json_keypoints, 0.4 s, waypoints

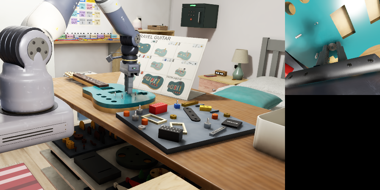R 528 136 54, 0 0 -100, 27 96 1, 23. Base. Camera -177 -810 354, 62 74 -26, 78 -63 4
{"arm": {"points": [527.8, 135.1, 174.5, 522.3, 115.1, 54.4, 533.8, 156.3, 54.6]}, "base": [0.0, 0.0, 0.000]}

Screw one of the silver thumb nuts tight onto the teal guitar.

{"arm": {"points": [527.3, 135.4, 174.3, 512.0, 128.3, 54.2, 543.5, 143.3, 54.4]}, "base": [0.0, 0.1, 0.000]}
